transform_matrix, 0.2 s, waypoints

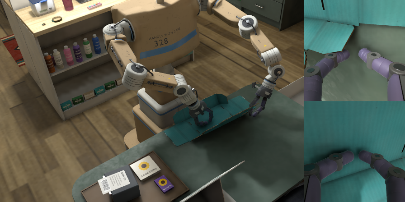R 438 -47 17, 12 44 -89, 6 89 45, 6, tips 0 -9 142, 0 14 147. L 543 156 25, 3 -58 -82, 7 82 -57, 13, tips 0 15 146, 0 -15 146. Base. Camera 1369 -876 1196, -67 38 -64, 56 83 -9
right matrix: -0.991 0.060 0.123 0.438 0.108 0.893 0.437 -0.047 -0.084 0.446 -0.891 0.017; gripper: 0.006; thumb: 0.000 -0.009 0.142; index: 0.000 0.014 0.147
left matrix: -0.997 0.067 0.032 0.543 0.036 0.816 -0.577 0.156 -0.065 -0.574 -0.816 0.025; gripper: 0.013; thumb: 0.000 0.015 0.146; index: 0.000 -0.015 0.146
base: 0.000 0.000 0.000

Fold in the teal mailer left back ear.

right matrix: -0.991 0.063 0.116 0.433 0.107 0.901 0.420 -0.052 -0.078 0.429 -0.900 0.001; gripper: 0.049; thumb: 0.000 -0.052 0.150; index: 0.000 0.014 0.146
left matrix: -0.997 0.062 0.054 0.521 0.020 0.817 -0.576 0.149 -0.080 -0.573 -0.816 0.032; thumb: 0.000 0.014 0.146; index: 0.000 -0.015 0.147
